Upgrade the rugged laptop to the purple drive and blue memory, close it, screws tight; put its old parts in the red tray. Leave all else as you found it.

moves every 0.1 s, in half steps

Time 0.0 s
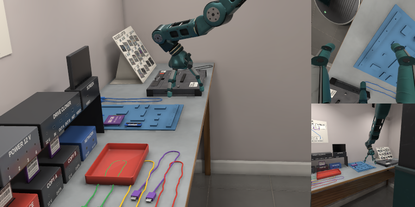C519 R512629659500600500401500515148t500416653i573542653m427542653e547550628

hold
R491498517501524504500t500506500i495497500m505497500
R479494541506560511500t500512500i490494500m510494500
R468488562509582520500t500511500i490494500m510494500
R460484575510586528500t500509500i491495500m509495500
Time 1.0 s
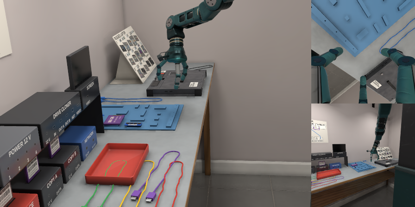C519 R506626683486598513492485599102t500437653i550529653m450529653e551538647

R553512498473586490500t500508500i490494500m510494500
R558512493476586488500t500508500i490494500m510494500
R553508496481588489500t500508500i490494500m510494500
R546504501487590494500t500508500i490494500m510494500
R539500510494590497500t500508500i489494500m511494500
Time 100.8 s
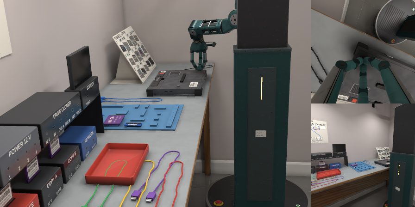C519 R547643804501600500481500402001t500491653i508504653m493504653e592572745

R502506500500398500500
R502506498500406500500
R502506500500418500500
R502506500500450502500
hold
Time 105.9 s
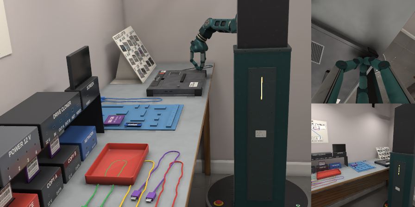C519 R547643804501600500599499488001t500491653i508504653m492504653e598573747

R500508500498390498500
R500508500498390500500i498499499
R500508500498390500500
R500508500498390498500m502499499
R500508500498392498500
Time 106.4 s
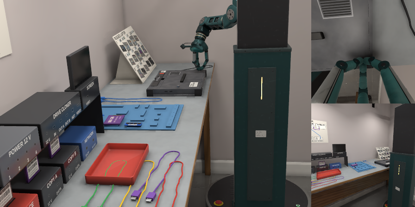C519 R547643804500600501563499578001t500491653i507504653m492505653e590566763

R500508500498392498500
R500506500498390498500t500502499
R500506498496390497500
R500506498496390497500
R500506498498392498500
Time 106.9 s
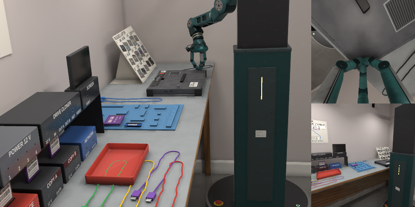C519 R547643805500600501468499595001t500491653i507504652m492504652e576556774

R500506498498392498500
R502506498498390498500
R502506498500390498500t500502499
R500506498501392496500m503498500
R500506498501392496500
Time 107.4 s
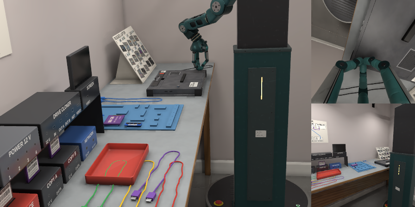C519 R547643804500600501403499524001t500491653i507504652m492504653e572558767

R502506498498390498500
R502506498498390498500m502499499
R502506498501390496500
R502504498501392496500
R502504498500392498500
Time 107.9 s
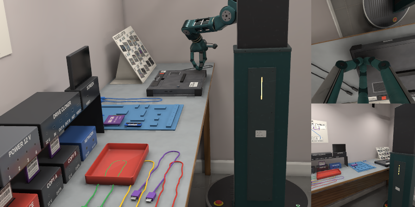C519 R546643804500600500428500431001t500491653i508504653m493504653e583568752

R502504498500392498500t500503498
R502502498500392498500m502499499
R504500499500392498500t500502499
R504498501502396500500t500501500i497498499m501500499
R502496500502404500500t500501500i499499499
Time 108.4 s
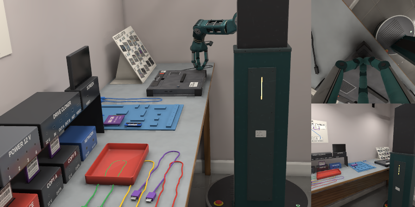C519 R547643804501600499519499402000t500491652i507504653m493504653e597573742

R502494502502418500500t500501500i499500500m500500499
R502488502502452500500
R502482502500484500500m501500500
R500476500
R500472500
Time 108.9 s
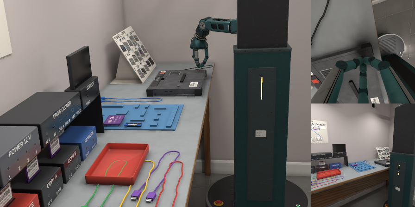C519 R547638804501600500555500417002t500491653i508504653m492505653e600574741

R500482498500500500500
hold
hold
R500500500
Rt500499500i500500499
Rt500489503i509505503m491505503
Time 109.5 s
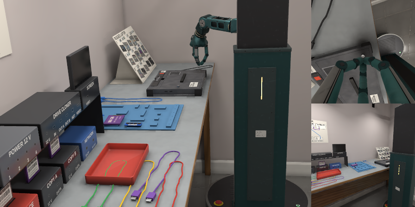C519 R547636804501600500555500417002t500491653i508505653m492505653e600574740

Rt500470507i530517507m470517507
Rt500451506i548528505m451528505
Rt500442498i550529499m450529499
Rt500454494i536521495m463521495
Rt500472493i524514493m477514493
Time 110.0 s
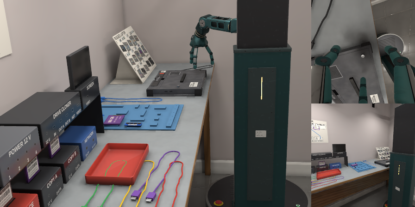C519 R547636804501600500555500417134t500423655i564537656m436537656e600574740

hold
hold
hold
hold
R473502463500506500500t500506500i498499500m502499500
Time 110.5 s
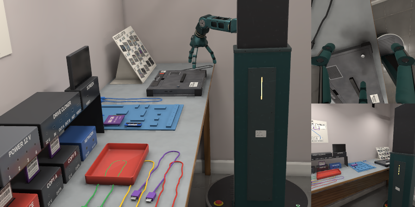C519 R546636803501600500555500416148t500416653i573542653m428542653e600574740

R445504427500514500500t500513500i493496500m507496500
R435504413500516500500i490494500m509495500
R435504413500518500500t500509499i491495499m509495499
R434504415500518500500t500505499i492495499m508495499
R436506417500516502500t500505499i491495499m509495499
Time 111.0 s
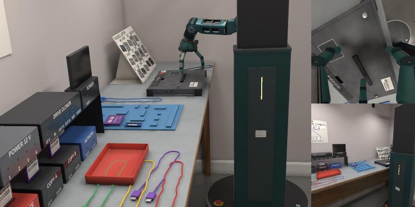C519 R530637782501600501542500409123t500431652i561535653m439535653e596574737

R441516422498516502500t500505500i490494500m510494500
R450524433498514500500t500506500i490494500m511494500
R472518461t500507500i489494500m511494500
R492506489t500508500i490494500m511494500
R500500500t500508500i490494500m511494500
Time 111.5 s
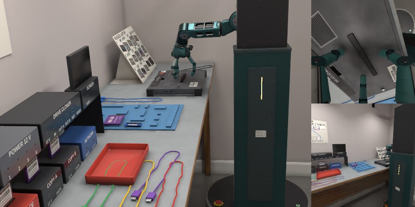C519 R520641768501600501534500406091t500441652i545526652m456525652e588572736

Rt500508500i490494495m511494495
Rt500508500i490494491m510494490
R500500500t500508500i490494487m510494486
Rt500512496i489494489m510494489
Rt500512492i490494492m510494493
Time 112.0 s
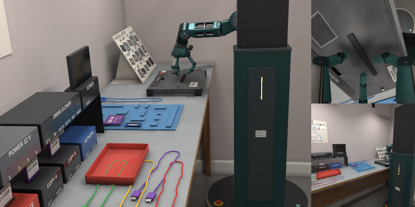C519 R520641768501600500534500406055t500456650i528516639m473516638e588572736

Rt500511489i491495496m509495497
Rt500512488
Rt500511492
Rt500508495i498499500
Rt500506498
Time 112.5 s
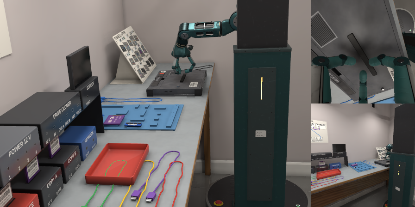C519 R520641768501600500534500406033t500473636i521512636m480512636e588572736

Rt500505499
Rt500495502i497498498m503498498
Rt500502500i500500501m500500501
Rt500502500i500500501
Ri501501501m498501501
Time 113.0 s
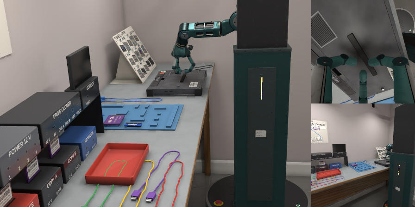C519 R520641769501600500534500406030t500475637i520511637m481511636e588572736

hold
hold
R498522502500502502500
R497540504499502504500
R500540502
R500528500
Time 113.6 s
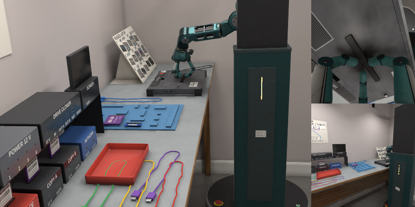C519 R519647769500600500533500406030t500477636i520512637m480512636e587572736

R500514500
hold
hold
Rt500504500m504498500
hold
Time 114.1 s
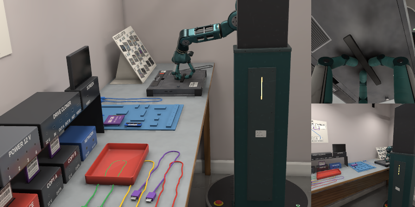C519 R519649769499600500533500406029t500478636i520512636m480511636e586572737

Rt500504500
Rt500503500m504498500
Rt500503500
Rt500498500m500500501
R500500498t500501499i495497498m503498498
R500496500t500504497i491495495m507496495
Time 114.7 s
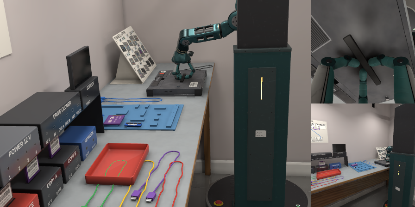C519 R519649769499600500533500406022t500482636i519511636m485509636e587572736

R498490500t500507495i488493493m510494492
R498486500
R500486500t500506497i488493493m510494493
R502486500
R502486500
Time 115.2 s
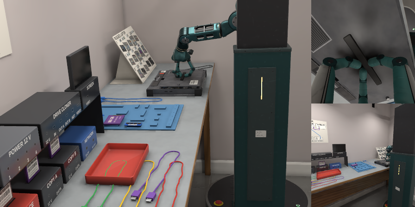C519 R519646769499600500533500406016t500486634i519511636m489507634e587572736

hold
hold
hold
hold
R504498501500504500500
